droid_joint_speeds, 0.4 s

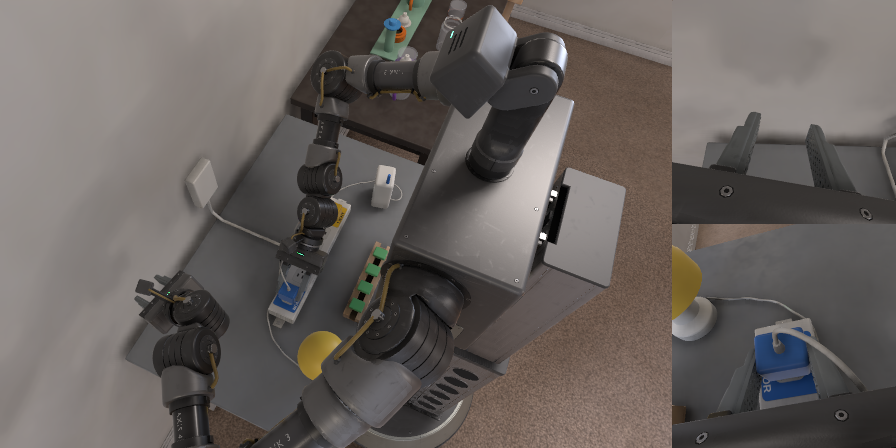R joints 65 11 -125 103 -2 -20 -116, 339 108 62, 0 76 -65, 100 1 1, 41. L joints 44 58 -63 124 -26 -56 -86, 561 276 226, 80 -14 -58, -18 -98 0, 45. Torso joints 833. Base. Camera 103 472 1176, 16 -46 -87, -91 -40 4

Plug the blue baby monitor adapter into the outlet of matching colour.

[-0.07, -0.02, -0.02, -0.13, 0.03, 0.07, -0.05, 0.72, 0.00, 0.00, 0.00, -0.02, 0.00, 0.02, 0.00, 0.59, -0.001, 0.000, 0.000, 0.000]
